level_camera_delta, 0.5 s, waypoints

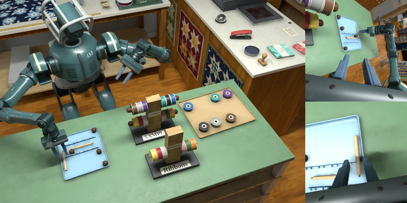R -448 1161 743, 17 96 -22, -90 5 -44, 31. L -166 954 1051, -56 55 -62, -76 -63 14, 32. Base. Camera 1219, 0 73 69, 100 1 0

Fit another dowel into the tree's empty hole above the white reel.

R493503504463482484501 L433521481484537472500 B500500500
